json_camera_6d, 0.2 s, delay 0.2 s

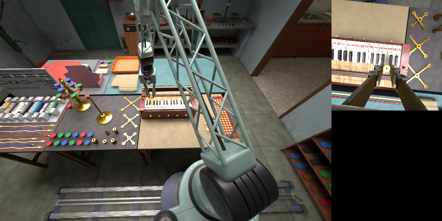R -126 -133 1062, 1 60 80, -100 0 2, 25. Base. Camera 1000, 0 -59 -81
{"arm": {"position": [-0.126, -0.133, 1.062], "rotation": [-0.014, 0.800, -0.600, -1.000, -0.004, 0.018], "gripper": 0.025}, "base": [0.000, 0.000, 0.000]}

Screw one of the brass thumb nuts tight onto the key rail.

{"arm": {"position": [-0.199, -0.176, 1.087], "rotation": [0.114, 0.805, -0.582, -0.993, 0.091, -0.070], "gripper": 0.015}, "base": [0.000, 0.000, 0.000]}
